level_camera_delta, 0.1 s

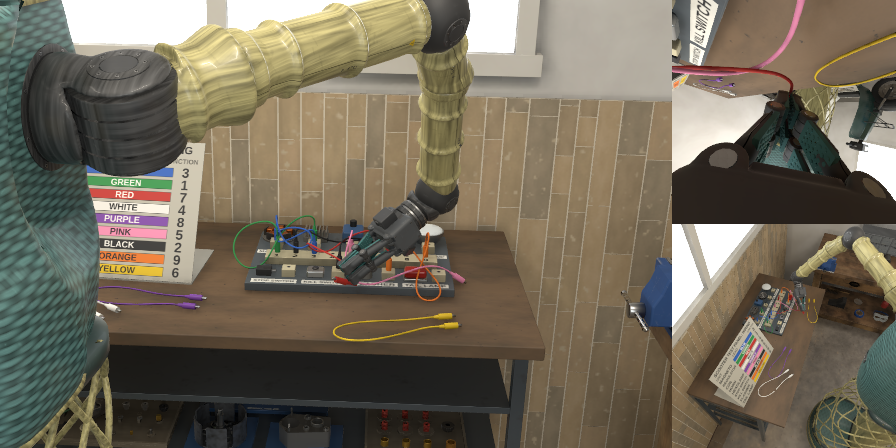R 41 682 1585, -73 55 -42, 49 0 -87, 2. Base. Camera 775, 1 35 94, 100 -2 0

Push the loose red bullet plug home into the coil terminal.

R499527497501497500498 B500500500
